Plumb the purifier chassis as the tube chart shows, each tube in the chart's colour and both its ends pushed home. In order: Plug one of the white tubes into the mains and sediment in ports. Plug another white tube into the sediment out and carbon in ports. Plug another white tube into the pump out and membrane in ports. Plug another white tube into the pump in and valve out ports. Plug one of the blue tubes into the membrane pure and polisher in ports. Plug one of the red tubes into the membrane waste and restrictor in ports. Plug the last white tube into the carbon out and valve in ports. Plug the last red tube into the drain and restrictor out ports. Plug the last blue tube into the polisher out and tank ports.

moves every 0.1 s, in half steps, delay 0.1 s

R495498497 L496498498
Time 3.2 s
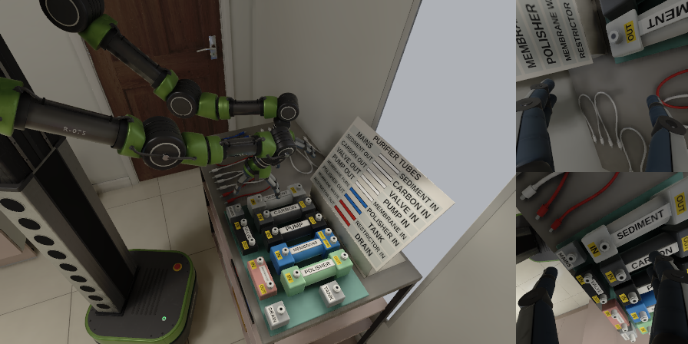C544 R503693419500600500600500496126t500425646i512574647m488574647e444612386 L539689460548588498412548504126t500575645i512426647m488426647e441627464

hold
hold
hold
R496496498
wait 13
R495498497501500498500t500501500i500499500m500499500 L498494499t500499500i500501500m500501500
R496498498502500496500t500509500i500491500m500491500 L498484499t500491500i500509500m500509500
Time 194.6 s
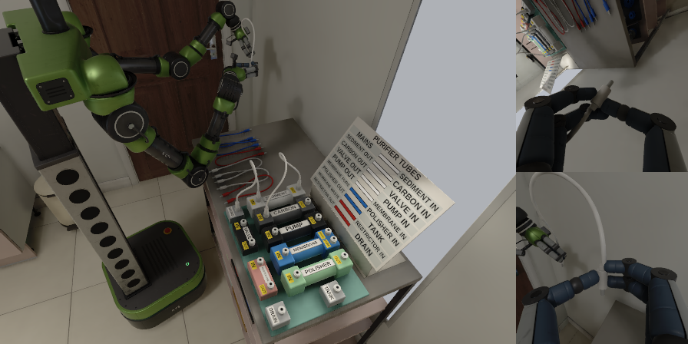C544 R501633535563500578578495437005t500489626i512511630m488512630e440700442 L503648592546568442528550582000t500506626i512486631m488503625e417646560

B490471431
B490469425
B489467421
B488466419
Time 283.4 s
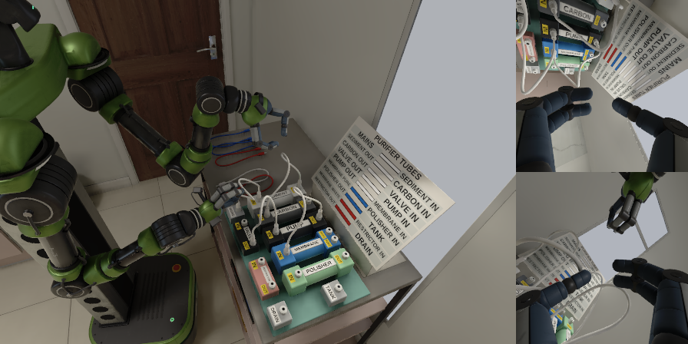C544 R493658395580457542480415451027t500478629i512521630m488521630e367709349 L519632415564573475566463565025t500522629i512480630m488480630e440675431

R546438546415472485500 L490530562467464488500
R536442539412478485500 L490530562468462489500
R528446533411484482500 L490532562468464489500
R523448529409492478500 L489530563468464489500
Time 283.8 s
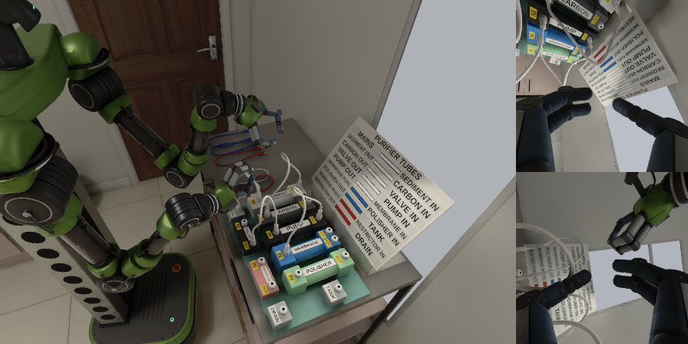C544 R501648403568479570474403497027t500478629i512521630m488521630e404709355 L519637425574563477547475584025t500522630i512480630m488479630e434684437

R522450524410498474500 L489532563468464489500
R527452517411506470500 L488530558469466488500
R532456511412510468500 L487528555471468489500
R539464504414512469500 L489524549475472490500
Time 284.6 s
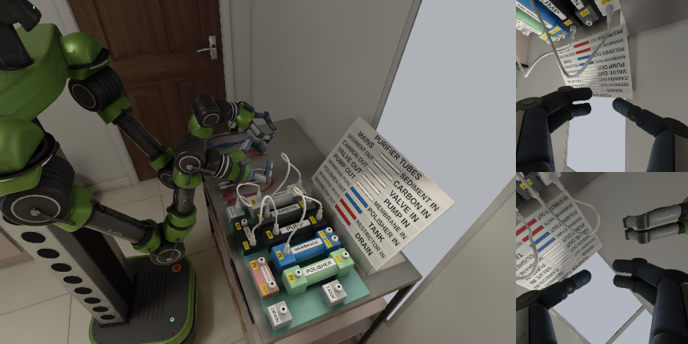C544 R513638406574524563454451574027t500478629i512521630m488521630e434696372 L516645441586549487516498599025t500522630i512480630m488479630e425693444

R531492488446512483500 L492512524489486495500
R521492491459510488500 L494508518491490496500
R515496493470506490500 L496506512492492497500
R508496496482504494500 L495502506
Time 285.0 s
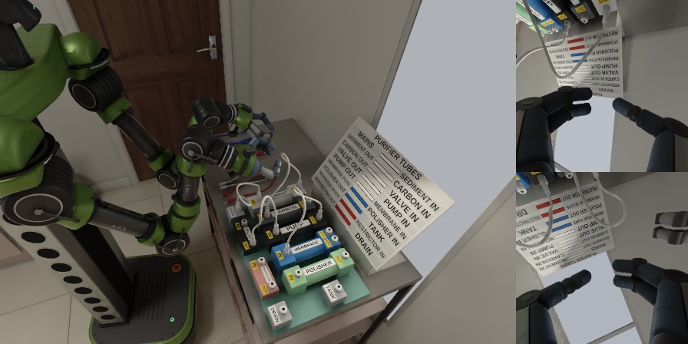C544 R517637404579533551455475586027t500478629i512521630m488521630e435694376 L516647445588546490509503600025t500522630i512480630m488479630e423695446

hold
hold
hold
hold
R497494500 L498494499
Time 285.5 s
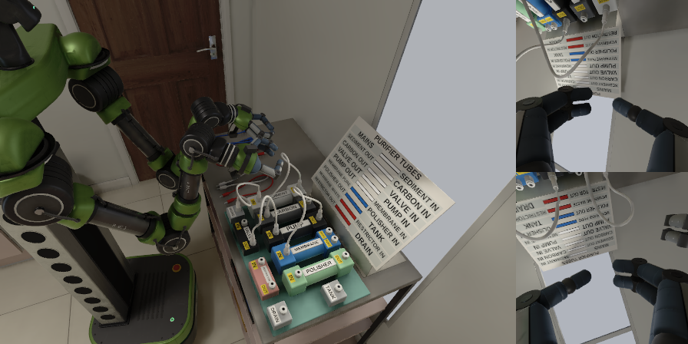C544 R518637404580534549456479587027t500478629i512521630m488521630e435693377 L516647445589545491508504600025t500522630i512480630m488479630e423695446

R497482500e500484500 L498482499e502484501
R497464500e502464501 L497464500e502466501
R497444500e504448501 L497444500e504448501
R496432499e509436504 L497430500e508438499
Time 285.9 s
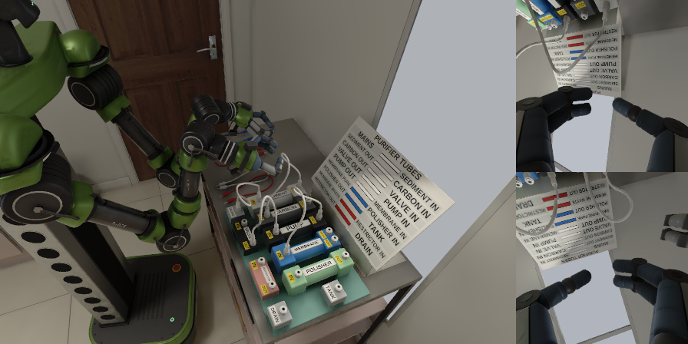C544 R518633404580534549456479587027t500478629i512521630m488521630e436689377 L516643445589545491508504600025t500522630i512480630m488479630e423691446

R496432499e508436503 L497430500e508436499
R498436499e504438501 L497438500e503440500
R498442499e501442498 L497444500e499442502
R498446499e497444498 L497448500e496446502
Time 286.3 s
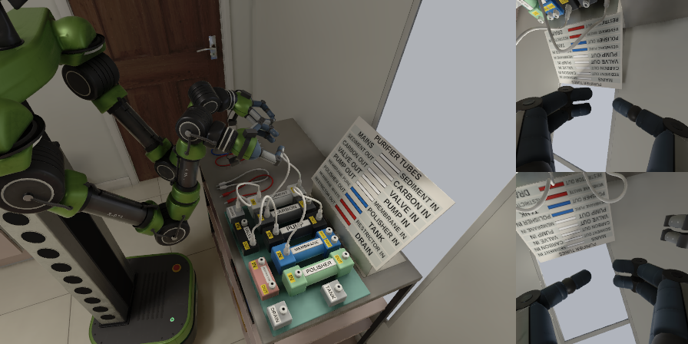C544 R518622404580534549456479587027t500478629i512521630m488521630e437679378 L516633445589545491508504600025t500522630i512480630m488479630e424681446

R497458500e489454495 L498456499e490452503
R497474500
hold
hold
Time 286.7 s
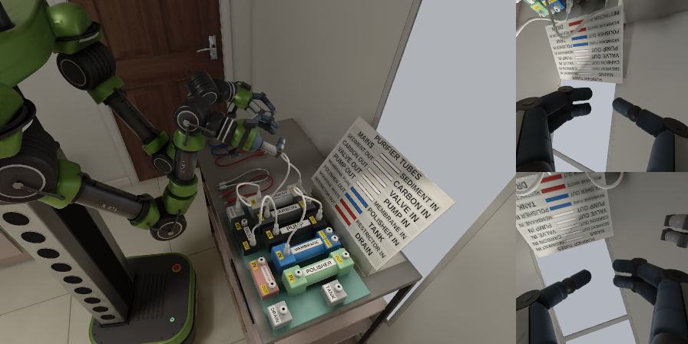C544 R518618404580534549456479587027t500478629i512521630m488521630e435674377 L516628445589546491508504600025t500522630i512480630m488479630e423675446

hold
hold
B501501505
B503503515
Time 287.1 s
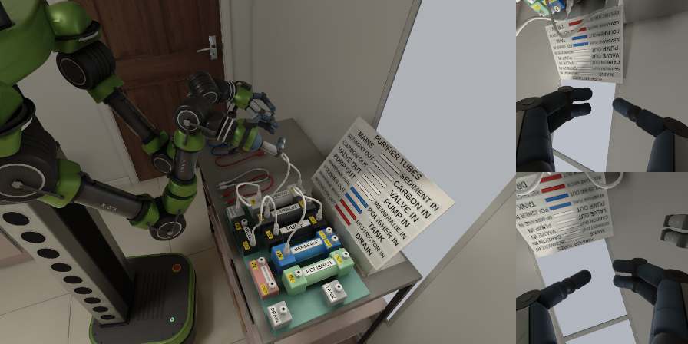C544 R518617404580534549455479587027t500478629i512521630m488521630e435674377 L516627446589546491508504600025t500522630i512480630m488479630e423675446

L496498502 B506506529
B509509542
B511511554
B513513563
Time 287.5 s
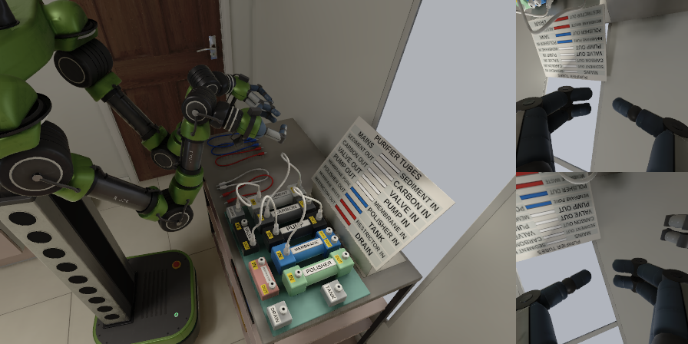C544 R520617421575534557447479582027t500478629i512521630m488521630e439674385 L513627462589545499499504600025t500522630i512480630m488479630e421675453

B514515570
B515516575
B515516577
B515516576
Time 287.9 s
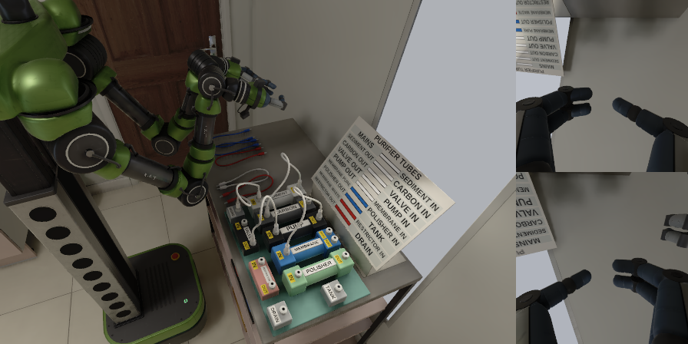C544 R517617468560534573429479568027t500478629i512521630m488521630e447674415 L501627506587546520475504597025t500522630i512480630m488479630e413675476

B514515572
B513513565
B512511557
B510510546
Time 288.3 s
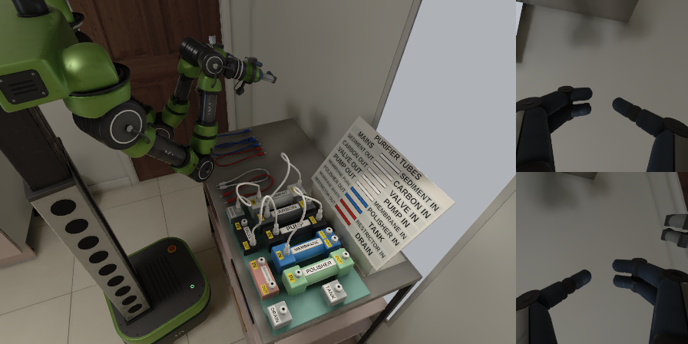C544 R506617504544534583418479553027t500478629i512521630m488521630e448674438 L483627538581546537457504590025t500522630i512480630m488479630e403675492

B507507533
B503504519
hold
hold
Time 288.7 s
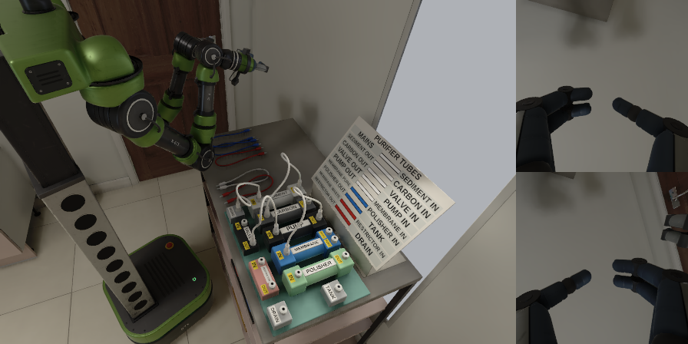C544 R501617516539534586414479547027t500478629i512521630m488521630e447674447 L475628549579545542451505587025t500522630i512480630m488479630e398675497

hold
hold
hold
hold
